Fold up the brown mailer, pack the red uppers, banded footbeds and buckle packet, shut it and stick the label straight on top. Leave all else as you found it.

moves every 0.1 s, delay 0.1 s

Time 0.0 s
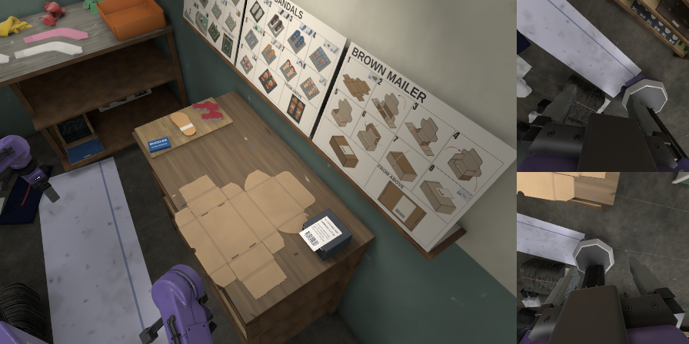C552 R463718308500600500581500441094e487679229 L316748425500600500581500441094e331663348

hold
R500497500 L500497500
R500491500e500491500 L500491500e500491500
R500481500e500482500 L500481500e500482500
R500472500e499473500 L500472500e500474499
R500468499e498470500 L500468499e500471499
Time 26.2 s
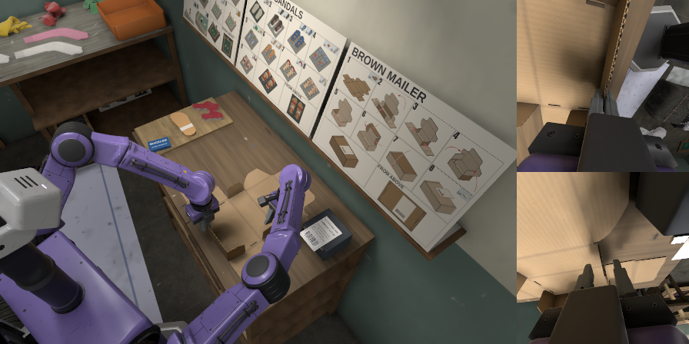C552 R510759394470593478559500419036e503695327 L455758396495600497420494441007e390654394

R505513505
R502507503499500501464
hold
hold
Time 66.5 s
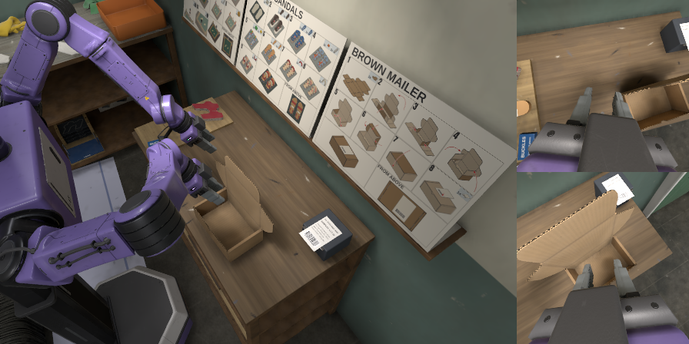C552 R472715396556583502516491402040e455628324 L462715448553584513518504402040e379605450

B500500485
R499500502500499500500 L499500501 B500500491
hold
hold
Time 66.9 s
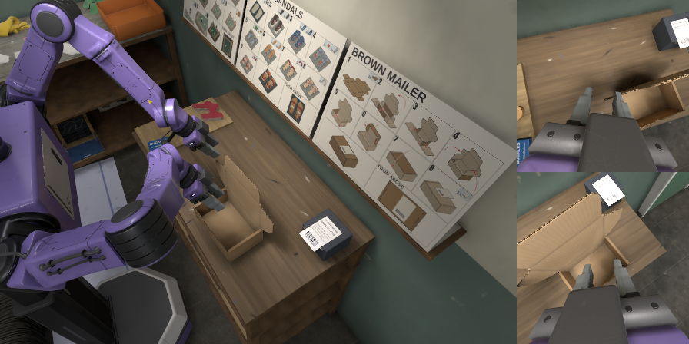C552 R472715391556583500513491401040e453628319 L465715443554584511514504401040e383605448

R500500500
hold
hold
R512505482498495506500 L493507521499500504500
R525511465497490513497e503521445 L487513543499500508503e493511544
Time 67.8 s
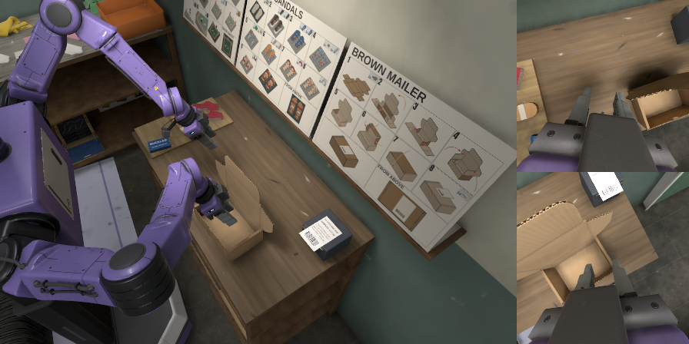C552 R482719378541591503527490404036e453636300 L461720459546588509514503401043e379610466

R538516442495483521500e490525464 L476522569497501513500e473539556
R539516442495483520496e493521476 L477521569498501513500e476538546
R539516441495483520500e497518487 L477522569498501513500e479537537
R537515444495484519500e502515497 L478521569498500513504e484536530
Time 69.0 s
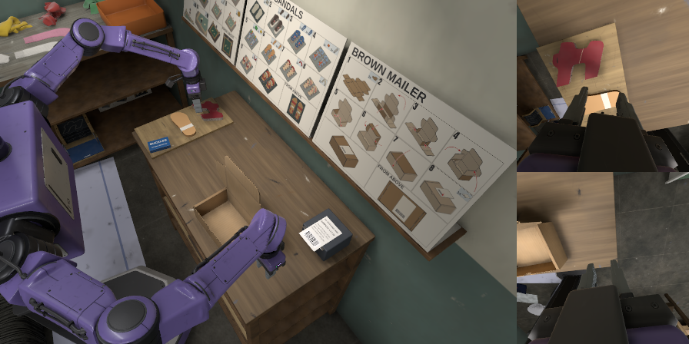C552 R504728345500600500560500420029e451649285 L438741529503600500512499401054e369646497

L499501506501500501500
hold
hold
hold
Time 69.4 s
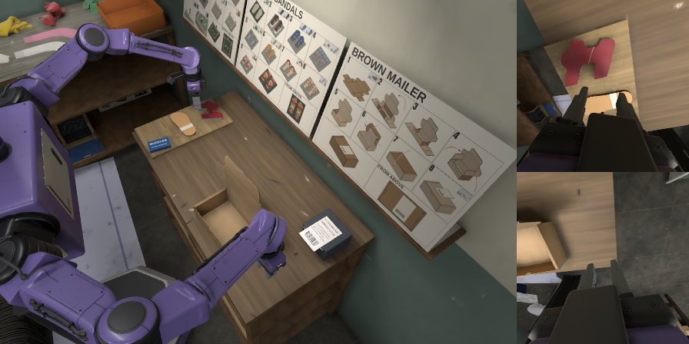C552 R504728345500600500560500420029e451649285 L437742533500600500512500401054e371649497

hold
hold
L500499499
L501499499
R501500500
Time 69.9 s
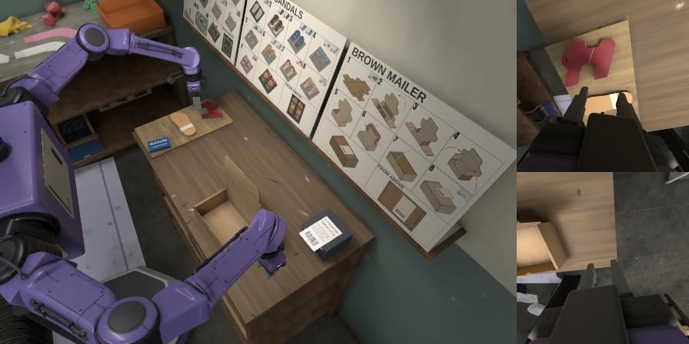C552 R505728345500600500560500420029e451649285 L437742533500600500512500401054e371649497

hold
hold
hold
hold
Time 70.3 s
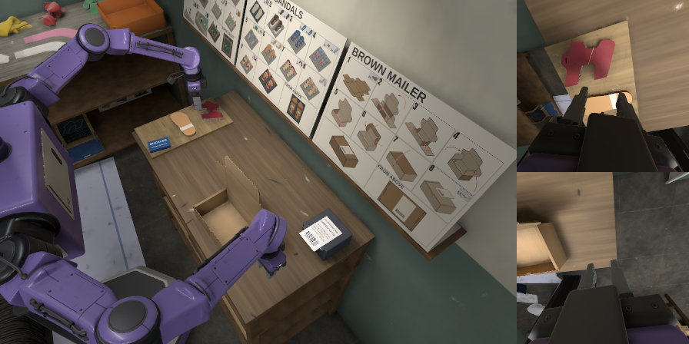C552 R505728345500600500560500420029e451649285 L437742533500600500512500401054e372649497

L505518502500501500500
L509535505
R500500500 L511548506
L511548506
L507544504
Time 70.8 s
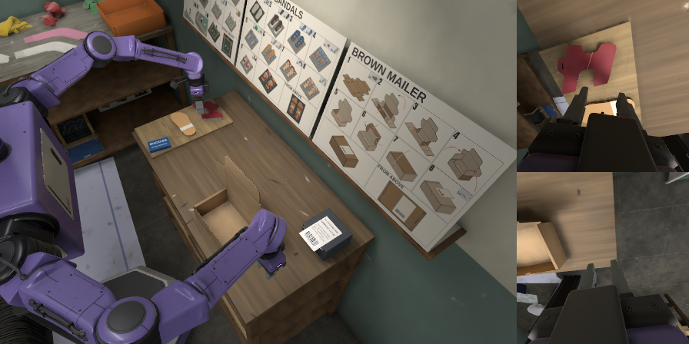C552 R505728345500600500560500420029e451649285 L439750534500600500511500401054e376656495

L504537502
L501524501
L500513500501500499460
L500504501501500499460
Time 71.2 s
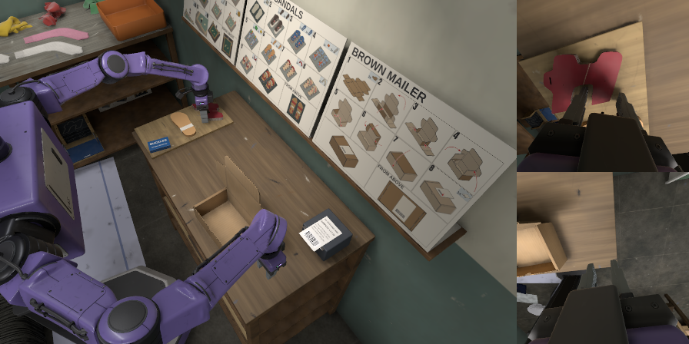C552 R505728345500600500560500420029e451649285 L441764535500600500511500401054e382669491

L500501500500500500460
L500501500500500500490
L500498500500500500490
L499484499500500500490
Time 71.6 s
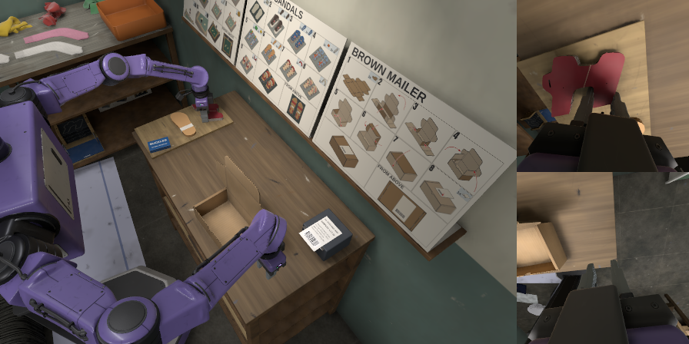C552 R505728345500600500560500420029e451649285 L441764535500600500511500401033e382669491

L496467498e484467513
L493450493e476451516
L489443485e470445516
L488448470e470444511
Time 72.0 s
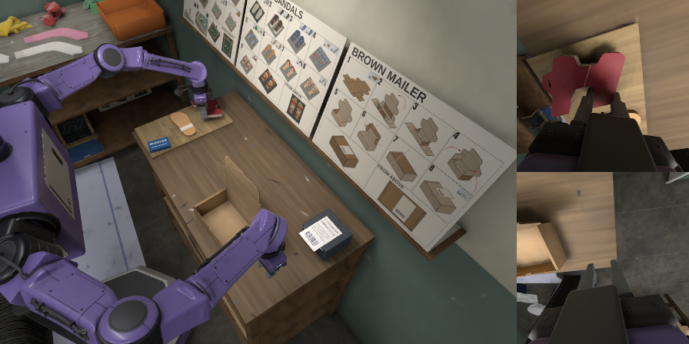C552 R505728345500600500560500420029e451649285 L440754534500600500511500401033e376656495

L489460455500499500500e475451507
L492476440500498501500e482458500
L495487428499497501500e491465495
L497495421499497501500e500469490
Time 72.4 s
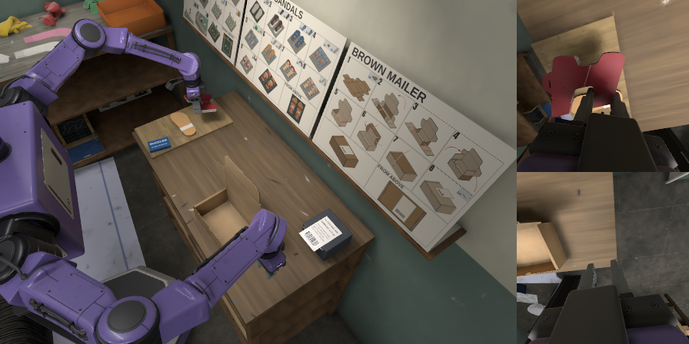C552 R505728345500600500560500420029e451649285 L437742522501600501512501401033e369644497

L497498418499497501500e507471486
L497499417499497500500e513473482
L497499417499497500500e517474478
L497500417500497500500e522476474
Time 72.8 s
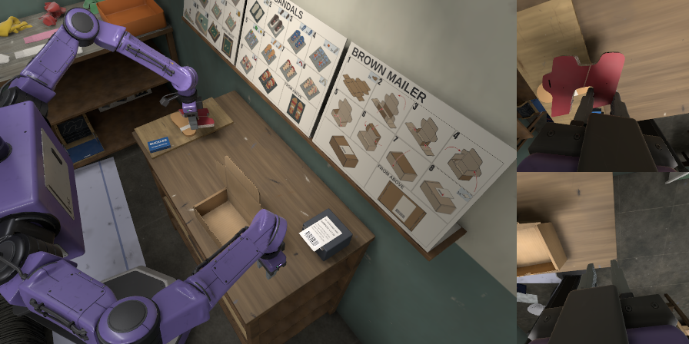C552 R505728345500600500560500420029e451648285 L437741497500600500516500401033e370634493

L498500417500497500500e526478470
L498500417500497500500e529480466
L497500418499497500500e530482462
L497500418499497500500e530484458
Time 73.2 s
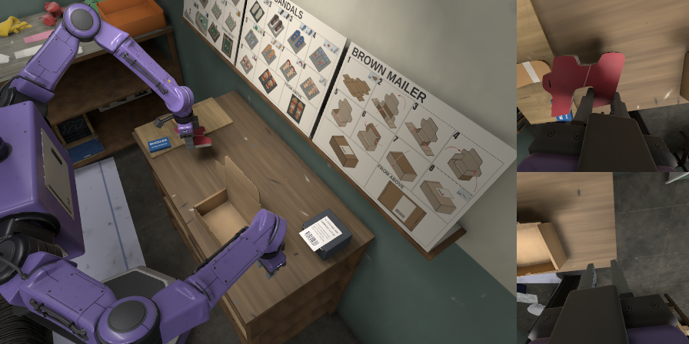C552 R505728345500600500560500420029e451648285 L436741467500600501519501402033e381625480

L499500418499497500500e531487455
L504500420e531493453
L512500422500498500500e531499452
L524501426500498500500
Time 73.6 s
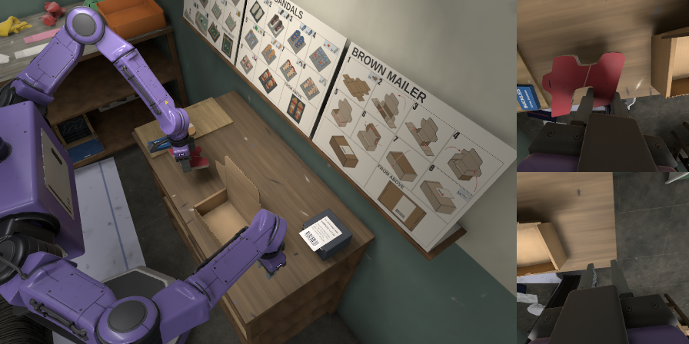C552 R505728345500600500560500420029e451649285 L436741440500600501523500403033e391622465

L535501429
L547501428499498500500
L554501424e532533450
L558501422e530540447
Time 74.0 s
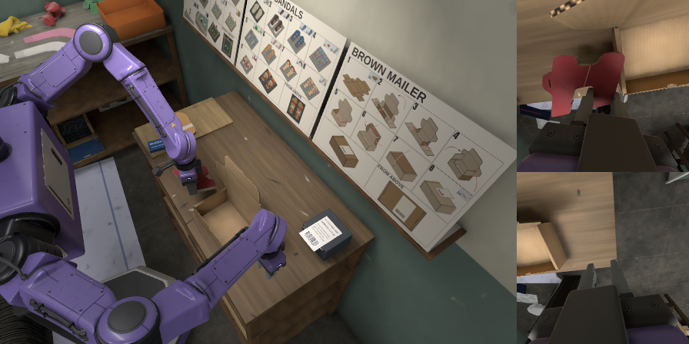C552 R505728345500600500560500420029e451649285 L448741417499600501525501403033e402628449

L557501423499499499500e527549450
L549501434e521550459
L538501449e514547472
L524500470e508533484
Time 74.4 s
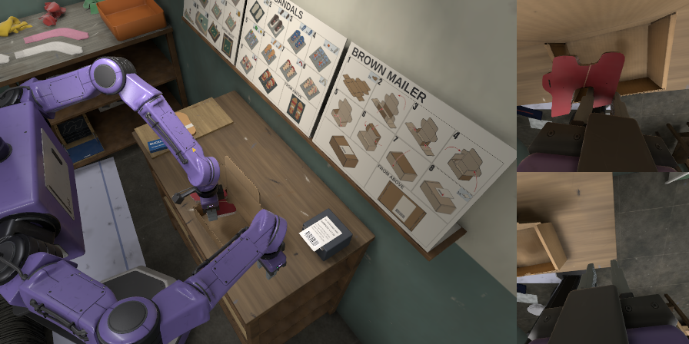C552 R505728345500600500560500420029e451649285 L464742395499600500526501403033e408640437

L513500486500499499500e503520494
Le501509500
hold
hold
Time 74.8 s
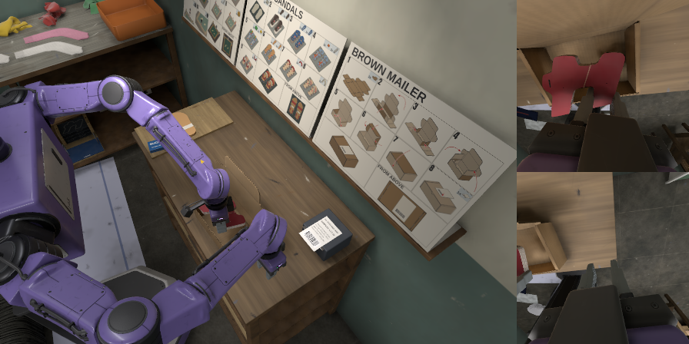C552 R505728345500600500560500420029e451649285 L470742387500600500526500404033e410649433

hold
hold
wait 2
L499500502
hold
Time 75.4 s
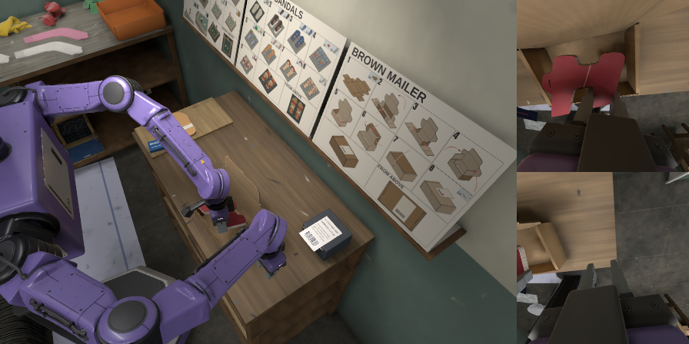C552 R505728345500600500560500420029e451648285 L470742388500600500527500404033e411649433

hold
hold
L499499500
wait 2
L506517503e502521502
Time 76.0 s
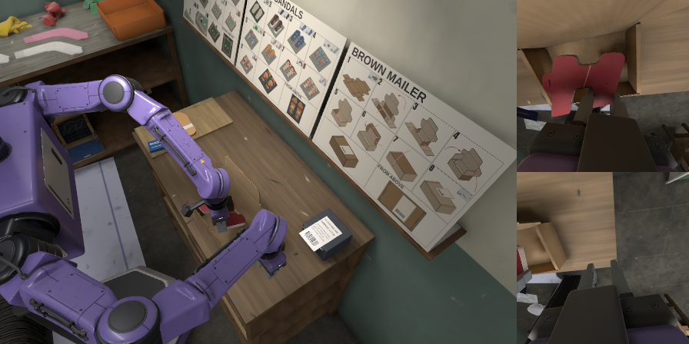C552 R505728345500600500560500420029e451648285 L470742388500600500527500404033e410649434

L511536506e503538498
L511552506e502551494
L508555504e499551492
R500500500 L503550502e497544492
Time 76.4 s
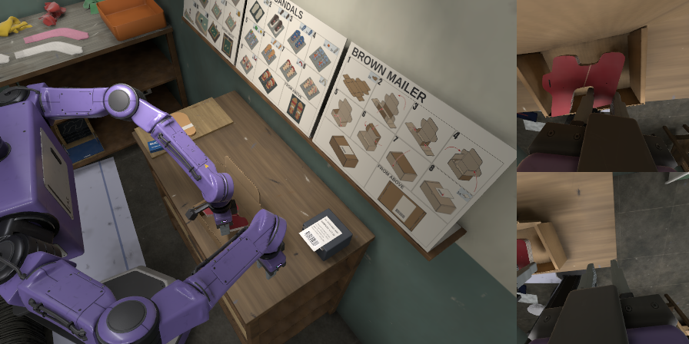C552 R505728345500600500560500420029e451648285 L472751389499600500527500404033e411658433

L500541500e496535491
L499527500
L500514500500500499512
hold
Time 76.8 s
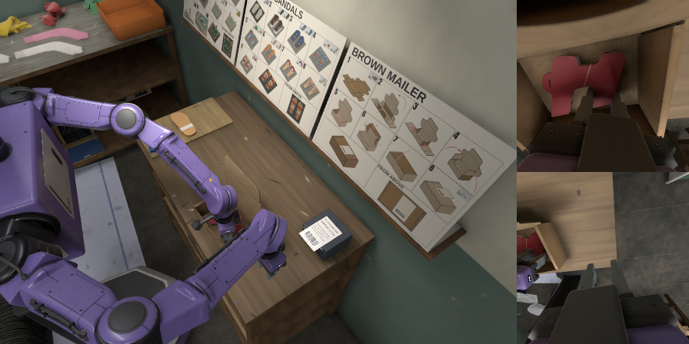C552 R505728345500600500560500420029e451648285 L473766390500600500527500404034e410672430

hold
hold
L499497500
L499480500
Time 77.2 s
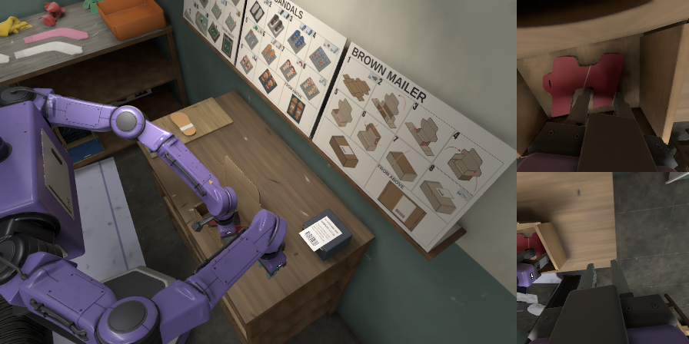C552 R505728345500600500560500420029e451648285 L473766390500600500527500404045e410672430

L499460501500501500500
L498443504e504456521
L494438509500503500500e500452528
L485447521500507500500
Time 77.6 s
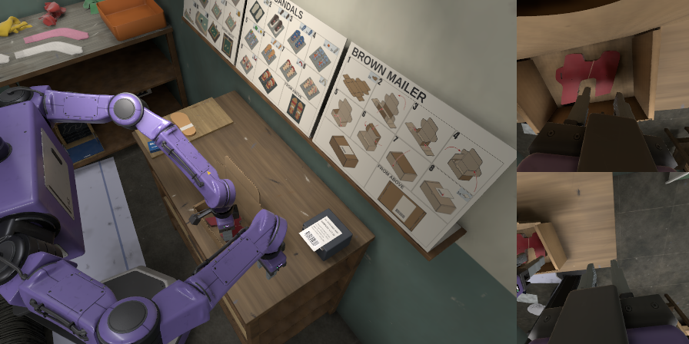C552 R505728345500600500560500420029e451648285 L473754390500600500526500403045e411664433

L475462534500512501505
L465478549500517501500e485464558
L458490559500521501509e479472565
L453498565500523501500e473479568
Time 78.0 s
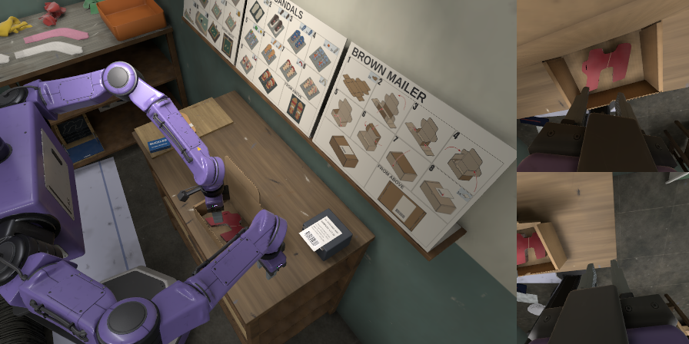C552 R505728345500600500560500420029e451649285 L465742401501600500513500401056e409649447

L451501568500524501506e467485568
L452503569500524501500e462490565
L456502571500523501504e457494562
L462502573501522501500e454500558
